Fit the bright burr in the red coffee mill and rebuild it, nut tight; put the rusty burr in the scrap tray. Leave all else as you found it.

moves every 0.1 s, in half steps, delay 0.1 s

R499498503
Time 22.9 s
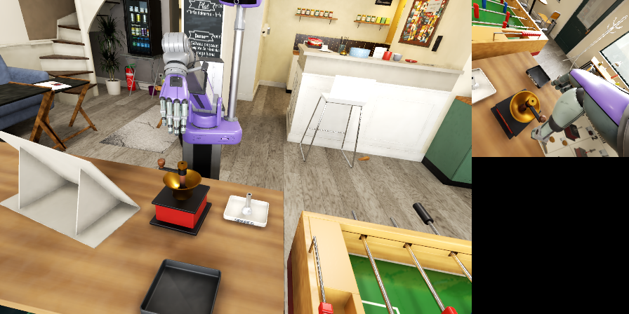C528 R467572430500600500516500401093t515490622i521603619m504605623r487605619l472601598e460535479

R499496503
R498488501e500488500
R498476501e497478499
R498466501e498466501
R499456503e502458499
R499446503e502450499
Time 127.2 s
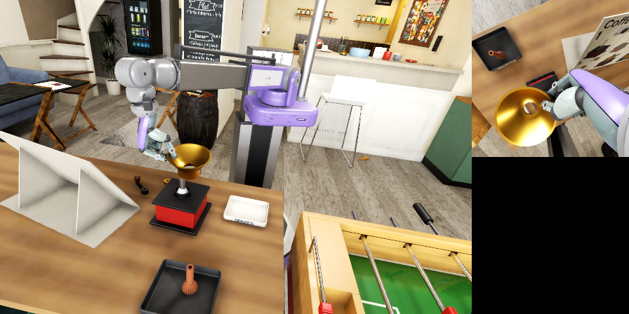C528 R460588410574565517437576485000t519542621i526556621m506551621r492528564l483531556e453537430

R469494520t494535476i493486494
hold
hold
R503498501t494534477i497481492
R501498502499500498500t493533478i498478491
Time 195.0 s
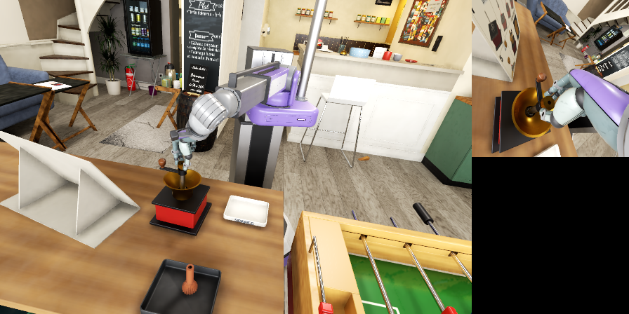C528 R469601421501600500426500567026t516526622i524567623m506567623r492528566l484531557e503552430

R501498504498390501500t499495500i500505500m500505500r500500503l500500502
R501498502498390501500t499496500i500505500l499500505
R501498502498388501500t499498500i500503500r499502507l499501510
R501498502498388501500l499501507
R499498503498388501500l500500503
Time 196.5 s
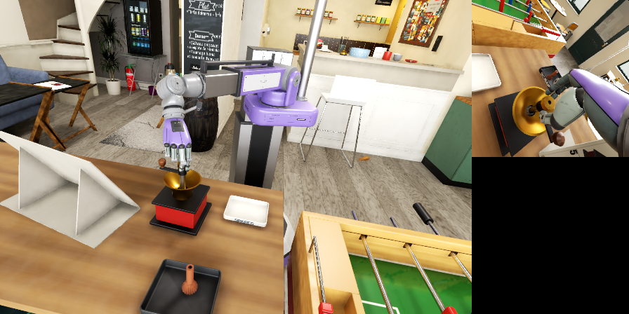C528 R469601421499600500551500414035t515522622i524572623m506572623r491531578l482532570e468552462

hold
R502498499500500500500
hold
Rt500504500i500495500m501496500
R501500502500502500500t500506500i500493500m501494500
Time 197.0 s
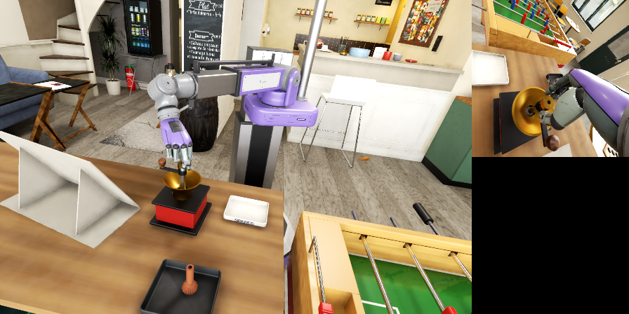C528 R469601421500600500556500417035t515522622i524572623m506572623r491531578l482532570e467552461

Ri500493500m500494500
R501498502500504500500t500505500m500495500
R501498502500510500500t500501500m500498500
R501498502500520500500t501507498i499495499m500496498r500499498l500500499
R501498502500544500500t502513496i499492498m499493497r501499496l501499497
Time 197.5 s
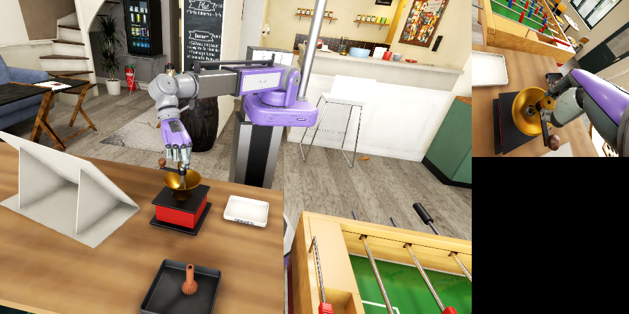C528 R469601421500600500551500414024t515527622i524566623m507567624r491531578l482532570e469552462

R501500502500576500500t502516494i499490498m499490496l502499496
R501498502500600500500r500499496l502500496
R501498502501610502500t502516495i498490498m500490497r500499496l502500496
R501498502501612502500r500499496l501499496
R501498502499610503500r500499496l501499496
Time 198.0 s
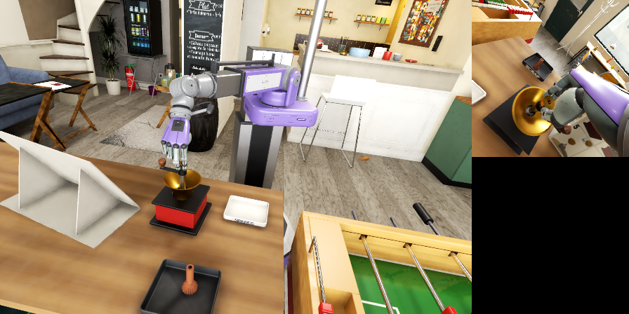C528 R469601421501600501489501401021t515529621i524565623m506566623r492530574l483531565e484552468

R501498502499610503500m499490496r500499496l500499496
R501498502501612502500r500499496
R501500502503612501500t501515495r500499496l500500498
R501498502503612503500i499490498m500491497r500499496l500501498
R501498502503614503500
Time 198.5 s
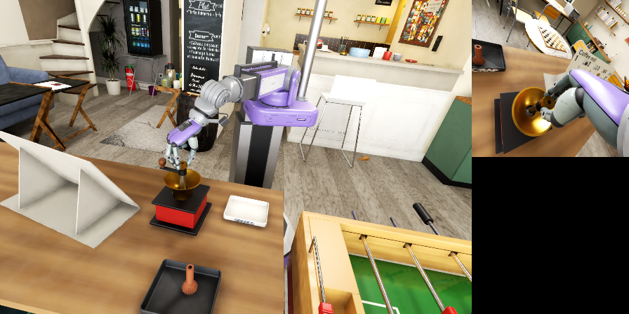C528 R469601421502600499412501453021t515529622i524565623m506565623r492528569l483530559e503552460

R501498502503614501500r500500497l500501499
R501498502503612501500
R501498502503610501500t501513496i498492498m499492497r500501497
R501498502502612499500i498493498
R501498502504612499500t502512497i499494499
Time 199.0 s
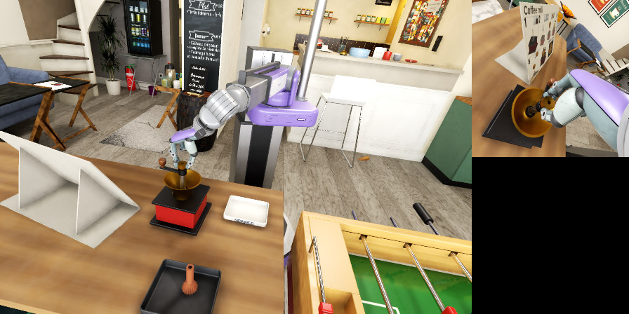C528 R469601421500600499416500555021t514528622i524564623m506565623r492528565l483531557e503552431

R503498501504588499500m500493498
R503498501504546499500t502513496
R503498501501514497500
Rt502511497
Rt502510497i498495499m499494497
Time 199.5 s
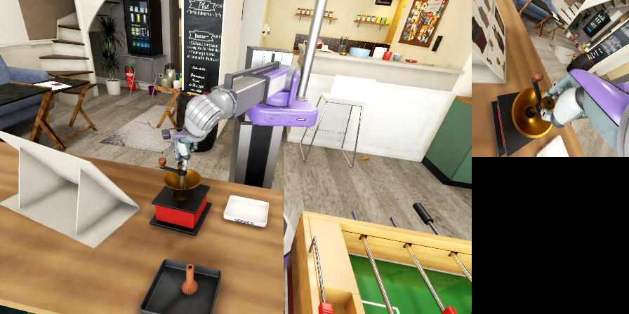C528 R469601421500600500453500588022t514528622i524564623m507566623r492529564l483531557e496552421

Rt502508498i499496499m500495498
R503498501500498500500t500503500i500499500m500498500r500500499
R501498502500494500500t499500500i501500500m500500501r500500501
R501498502500482500500t500499500m500501500r499500500
R501500502500464500500i500501500r500500499
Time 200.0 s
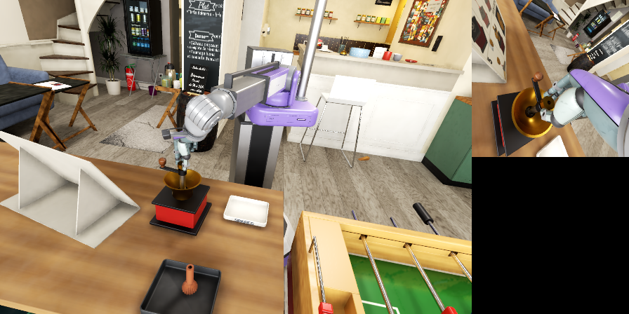C528 R469601421500600500450500587024t514527622i525565623m506566624r492529565l483531557e497552422

R501500502500434500500t500499499m500502499r500500499
R501498502500404500500t499497500i499503500m500503500
R501498502500388500500t500494500i499508500m500506500r500500503l500500504
R501498502498386501500t500495500i499509500r499501506
R501498502498384501500t501499500i500505500l500500509
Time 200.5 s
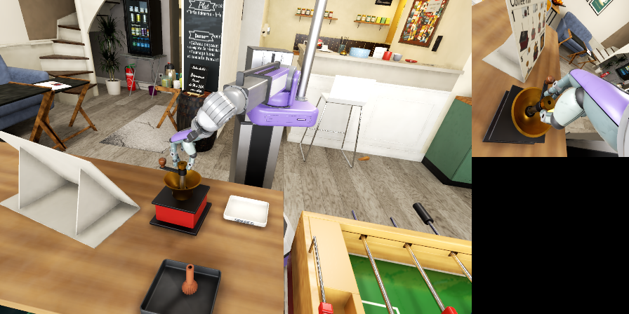C528 R469602421501600501406500533034t514522622i524571624m507571623r492529567l483531559e506552441

R501498504498384501500i500501499l500500505
R501498504498384501500i500499499r500501503l500500506
R499498503496384499500m500499499r500501503l500500505
R499496503496386499500r500501503
R499496503496386499500r500501503
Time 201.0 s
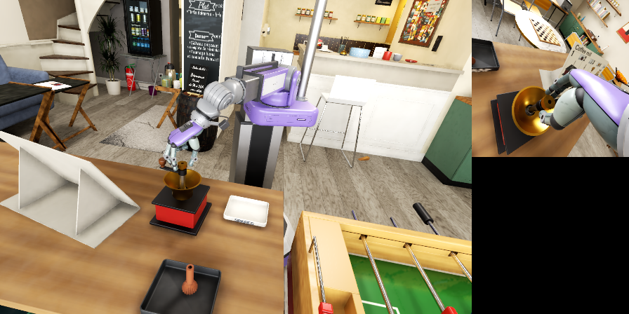C528 R469602421501600501422501437036t515522622i524573623m507573623r492530575l482531567e499552464

R499496503497386499500r500501503l500501502
R498498501497384499500
R498498501497384499500l500501502
R498498501497384497500l500501502
R498496501499382496500
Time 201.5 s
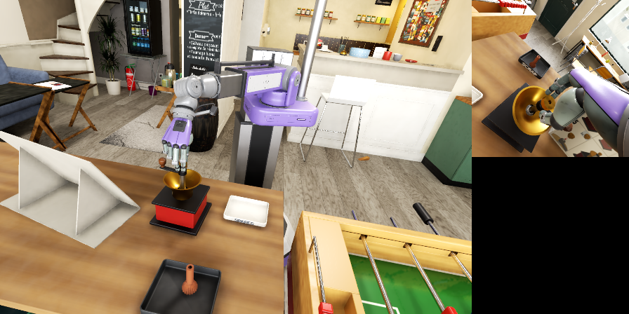C528 R469602421499600501511501401035t515522622i524573623m507572622r492532578l482532570e477552466

R497496499499392496500
R497496499499428496500
R500498500
hold
hold
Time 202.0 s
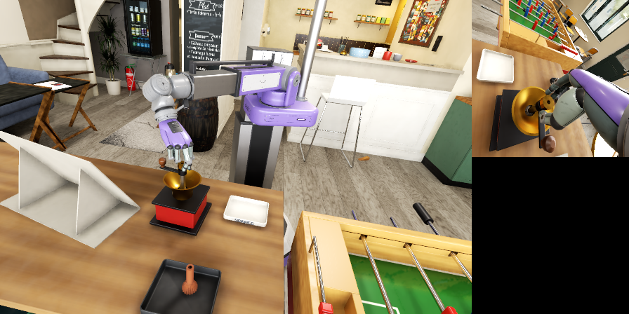C528 R469601421500600500567500426035t515522622i524573623m507572622r491532579l482532570e465552458

hold
Rt500504500i500497500m500498500
R501498502500502500500t500507500i500493500m500494500
Rt500510500i500490500m500491501
R501498502500506500500i500492500
R503500501500516500500t501509497i499498499m500499499r500499498l501500499
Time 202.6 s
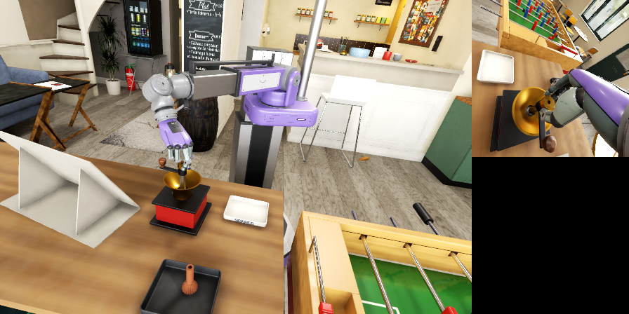C528 R469601421500600500566500425025t515527622i524567623m507567623r491532579l482532570e465552458

R501500502500526500500t503522490i498492497m499493495r500499496l501499497
R501500502500544500500t505533483i498485495m499486492l502499496
R502500499500560500500m499485493r500499496l502499496
R502498499501570502500t504530487i498483495m499484494r500499496l502500496
R502498499501572502500t503526489i497486496m499486495r500499496l501499496
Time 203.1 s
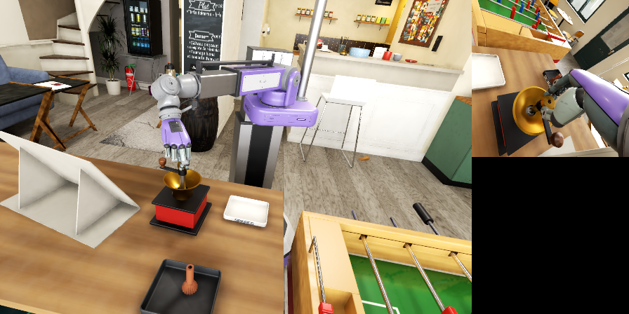C528 R469602421501600500535500406020t515530621i525565623m506566622r492531575l483531566e474552466

R502498499499570503500t504529487i497484496m499484494r500499496l501499496
R500498500499570503500t505533484i497483495m499483493r500499496l501499496
R500498500499570503500r500499496
R500498500500570500500t505530487i497485496m500485494r500499496l500500498
R500498500500570500500t504524491i498489497m500488496r500499496
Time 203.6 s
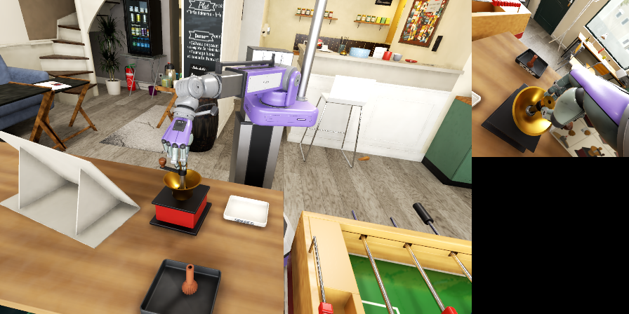C528 R469601421500600500473500404020t514530621i524564623m505566622r492529569l484530560e489552469

R498498501500572500500r500499496l500501499
R498498501501572502500r500500496l500501499
R498498501501572502500m500488495l500501499
R498498501501572502500t506526489i497488497m500487494
R499498503500572500500t508530487i497487496m499485493r500501497
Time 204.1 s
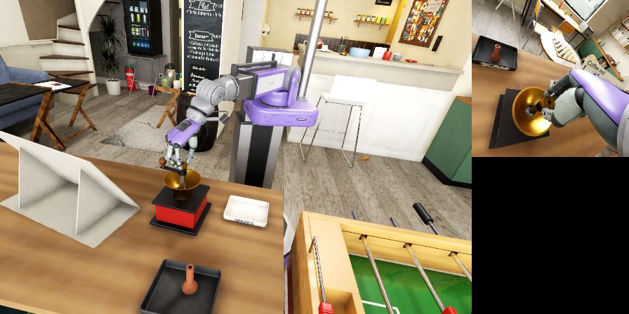C528 R469601421500600500422500437021t512529622i524564622m507566623r492528565l483531557e502552462

R497498503500572500500t510533484i497486495m498482492
R497498503501574502500t511534483i497485495
R498498505503574501500t513534484m499481492
R498498505502570499500t515533484
R498498505502554499500
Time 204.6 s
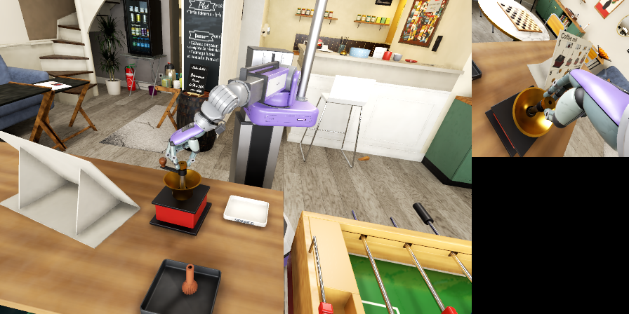C528 R470602420500600500400500494018t507531621i525562622m505566622r492529564l483531556e507552448

R499498504500488500500t517533483i496485495
hold
Rt519534483i496486496
hold
R499498503t516533483i496483495
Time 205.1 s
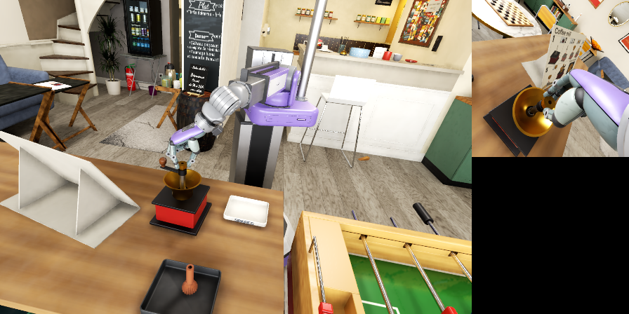C528 R470601421500600499400499494018t510531621i525563623m505566622r492529564l483531556e508552449

Rt512524490i497488497m500487495
Rt503507498i499497499m500496499r500500499
R499496503t499500500i500501500m500501500r500500499l500500499
Rt500499500r499500500l499500500
R499494503i500501500m500501500r499500500l500500501
R499476503t501500500i500501500r500500501l501500501
R501458504t501498499i500503500m500503500r501500500l501500500
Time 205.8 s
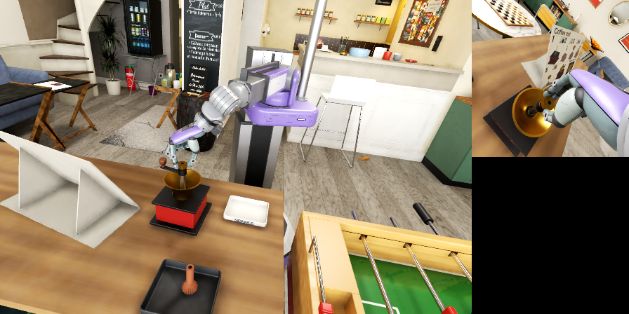C528 R469601421500600499400500494023t509528622i525565623m505568623r492529564l482531556e507552449

R505448507t502493499i499508500m501507500r500500503l501500504
R509448514t503490500i499511500m501510500r500499506l500500504
R517440530t504489501i499512500m501512500r499501509l500501509
R527430544t503490501i499512500m501512500r499502507l500500505
R531428548t502490500i499512500m501511500r499503507l499501507
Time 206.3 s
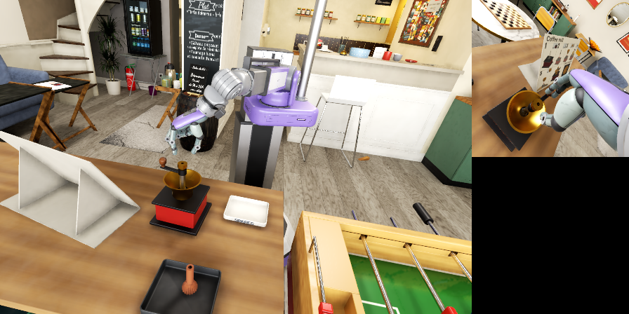C528 R472587425500600499400500494047t514517622i524578623m506580623r492529572l483531563e510538455

R529434545502500499500t501490500i500511500m500511500r500501503l499502504
R521450533t500489500i500511499m500511500r500501503l500501505
R514468520t500490500i500508498m500509500
R508484510t500494500i500504499m500505500l500500502
Rm500501500l500500501
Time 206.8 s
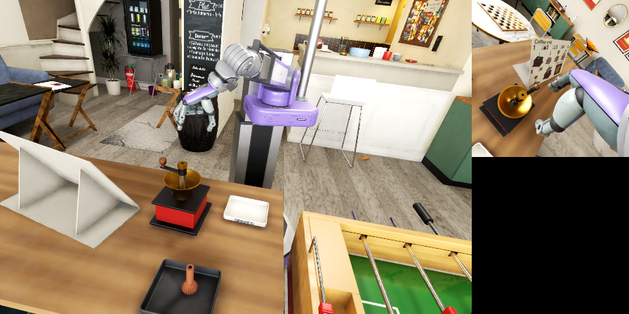C528 R477574433500600500400500494079t515502622i524595622m506597623r492531578l482532570e515530461

Rm500498500
hold
hold
hold
hold
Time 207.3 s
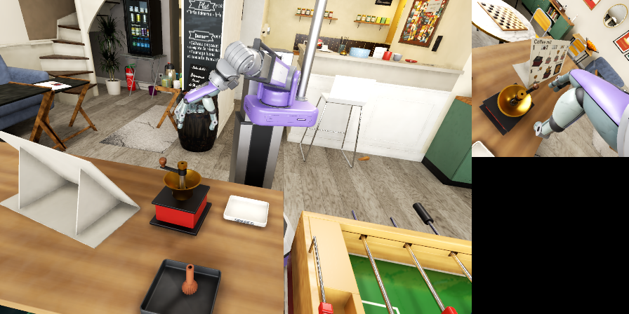C528 R477574433500600500400500494080t515501622i524595622m506595623r492532578l482532570e515529461

hold
hold
hold
hold
hold
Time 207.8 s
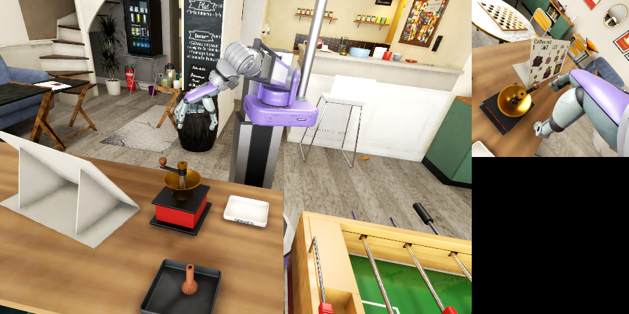C528 R477574433500600500400500494080t515501622i524595622m506595623r492532578l482532570e515529461

done
